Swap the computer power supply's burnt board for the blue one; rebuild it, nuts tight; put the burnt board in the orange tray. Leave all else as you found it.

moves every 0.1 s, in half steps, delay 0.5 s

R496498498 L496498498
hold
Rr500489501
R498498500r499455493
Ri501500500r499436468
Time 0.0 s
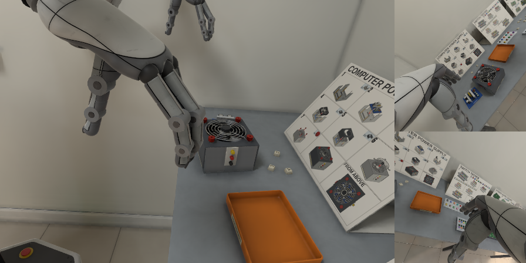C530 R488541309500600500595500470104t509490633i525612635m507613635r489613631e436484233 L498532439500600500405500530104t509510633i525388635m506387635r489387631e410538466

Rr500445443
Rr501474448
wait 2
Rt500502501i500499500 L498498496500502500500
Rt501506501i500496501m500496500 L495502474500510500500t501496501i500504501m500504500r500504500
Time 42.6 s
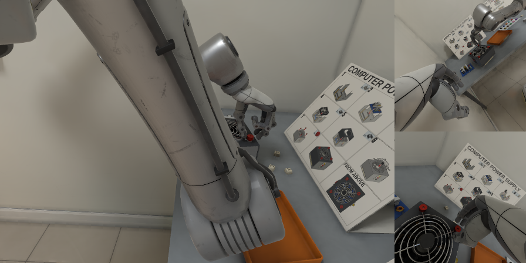C530 R544584388504600501599496513023t515531634i526570635m507570635r489543571e516559299 L447544456500600500401500510049t513482634i525416635m506416635r489416631e356542432

R500502494500494500500t500499500i500497500m500495500
R500498496500492500500t500499500i500497501m500495500
R502498498500486500500i500497501
R500498498500466500500i500496500m500499500
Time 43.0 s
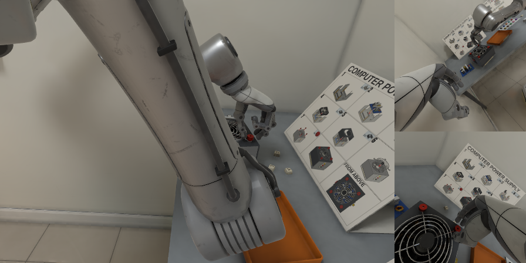C530 R544584388505600501599495513021t516532634i526569635m507569635r489543571e516559299 L447544456500600500401500510049t513482634i525416635m506416635r489416631e356542432

R500498498502442500500t500504499i499499499m500498499e550470442
R500498498502418500500t501508498i499498499m500496498r500500497
R500498496502398502500t501509498i499498499
R500498496502386502500t501509498i500497499r500500497e605400416
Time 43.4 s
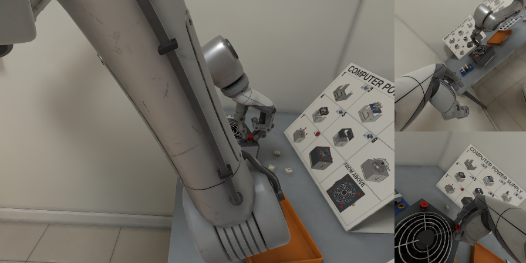C530 R544585388505600500598495518014t516534634i526565635m507563636r489543571e517558297 L447544456500600500401500510049t513482634i525416635m506416635r489416631e356542432

R500498498502384502500t501510497i500496498m499495498r500500497
R498498498502384502500t500510497i499495498r500500497
R498498498502386504500t500510497r500500497
R500496498502396504500t500509497i499497499r500501497
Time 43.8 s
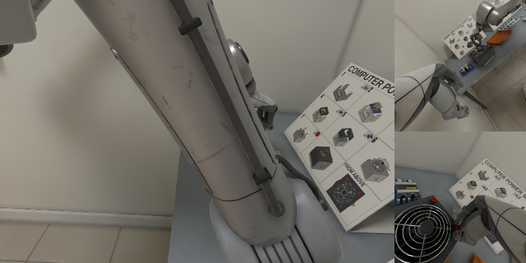C530 R544585388505600502584495553012t516535634i525564635m507561635r489543571e526553286 L447544456500600500401500510049t513482634i525416635m506416635r489416631e356542432

R502496498500410504500t500510497r500501497
R502496498500418504500t500510497r500501497
R502496498500420502500t500509498r500501497
R500496498500418502500t499509498i499495499e517468579
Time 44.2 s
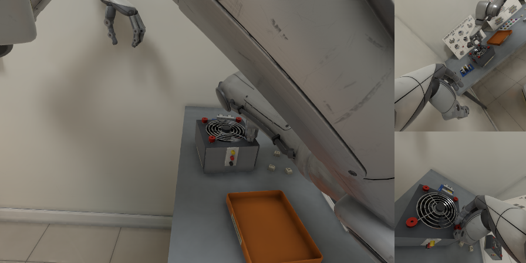C530 R544585388502600503518496598010t516536634i526563635m506561635r489544566e548530274 L448544456500600500401500510049t513482634i525416635m506416635r489416631e356542432

R498496500498412502500t499507498i499493498r500501499
R498496500498400502500t499507498r500501499
R496496500498388502500t499507498
R496496500498384502500t499507498
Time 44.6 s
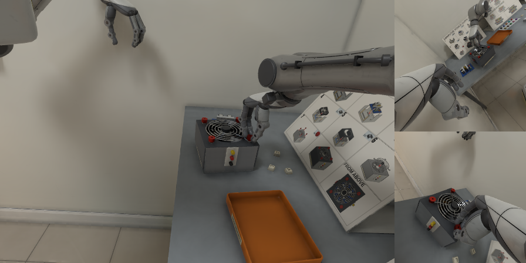C530 R544585388499600504452496588010t516537634i525564635m506561635r489545563e566501284 L448544456500600500401500510049t513482634i525416635m506416635r489416631e356542432

R496498500496384500500t499508497e477504627
R498498498496384498500t499508497i499495498
R498496498496384498500t499509497
R498496498496384498500t498509498
